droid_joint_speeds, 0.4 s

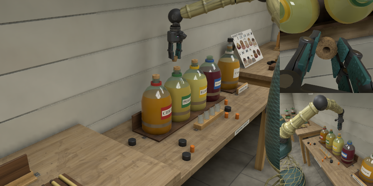R joints 140 35 30 88 -48 -71 57, 813 -345 362, 1 1 -100, 55 84 1, 33. Torso joints 562. Base. Camera 6 1119 770, 55 -75 -36, -81 -58 -3

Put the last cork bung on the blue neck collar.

[0.22, 0.33, -0.08, 0.04, -0.17, -0.22, -0.55, 0.79, -0.001, 0.000, 0.000, 0.000]
